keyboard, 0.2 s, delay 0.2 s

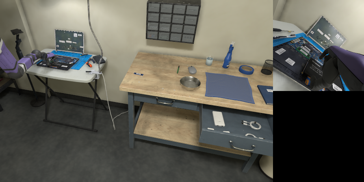R -784 923 1651, 8 96 28, 26 -29 92, 38, tips 15 8 116, 15 87 117, 6 36 87, -9 32 78, -18 32 70. Base. Camera 1042, 0 61 79, 100 0 0

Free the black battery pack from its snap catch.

> f5
